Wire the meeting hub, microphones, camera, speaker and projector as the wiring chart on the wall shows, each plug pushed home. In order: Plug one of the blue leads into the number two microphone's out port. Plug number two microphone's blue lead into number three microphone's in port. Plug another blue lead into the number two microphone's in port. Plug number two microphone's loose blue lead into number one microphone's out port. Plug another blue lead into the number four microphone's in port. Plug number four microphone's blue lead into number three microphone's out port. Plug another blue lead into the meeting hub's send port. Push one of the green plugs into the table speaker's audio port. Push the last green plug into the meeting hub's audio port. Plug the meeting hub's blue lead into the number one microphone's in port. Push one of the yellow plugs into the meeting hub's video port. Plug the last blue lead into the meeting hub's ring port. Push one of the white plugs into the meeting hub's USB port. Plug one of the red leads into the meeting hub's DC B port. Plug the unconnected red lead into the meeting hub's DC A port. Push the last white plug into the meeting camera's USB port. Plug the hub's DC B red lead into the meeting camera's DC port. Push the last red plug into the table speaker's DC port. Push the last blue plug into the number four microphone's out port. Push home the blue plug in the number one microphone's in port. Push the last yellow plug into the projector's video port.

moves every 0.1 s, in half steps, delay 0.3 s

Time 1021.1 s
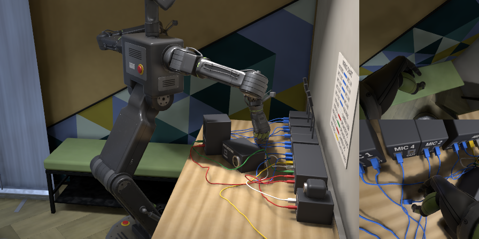C520 R593690706489585551546550427024t515520624i515575625m507544574r490540566l479539560e570608631 L498628852550584477493478403010t515471624i515436625m506456574r490459566l479461560e397600829

R496498505462506470500
R496500505461508469500
R497500503464508471500
R496500502471506475500e517514573
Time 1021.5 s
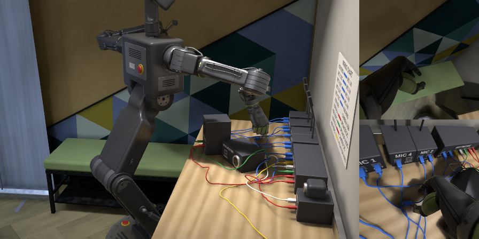C520 R593687705503594534549529418024t515520624i515575625m507544574r490540566l479539560e574608639 L498628852550584477493478403010t515471624i515436625m506456574r490459566l479461560e397600829

R497500500482504484500
R498498499491502492500
hold
hold
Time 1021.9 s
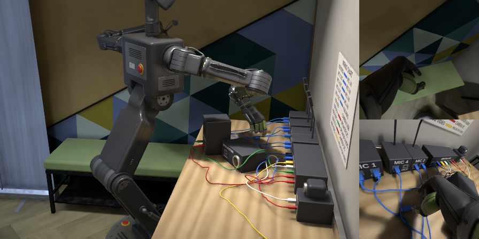C520 R594687705524597509547496412024t515520624i515575625m507544574r490540566l479539560e579613655 L498629852550584477493478403010t515471624i515436625m506456574r490459566l479461560e397600829

hold
hold
R500502506500484503500t500504500i500495500e506478505
R499504513502466504500
